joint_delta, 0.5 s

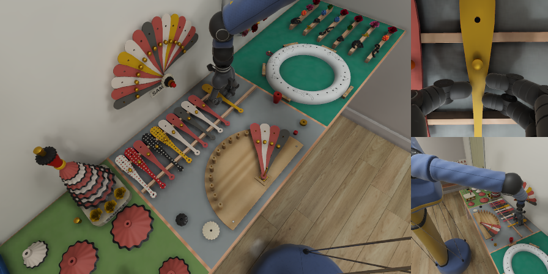R joints 78 33 -120 71 -52 1 -136, 835 -336 779, 1 0 -100, -6 -100 0, 15, tips 0 -22 159, 15 17 161, -15 14 161. Torso joints 915. Base. Camera 377 166 1590, 40 -32 -86, -72 -69 -8

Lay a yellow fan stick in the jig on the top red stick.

R513507493522498499514495t500503498i500497498m500499499 T501 B500500500
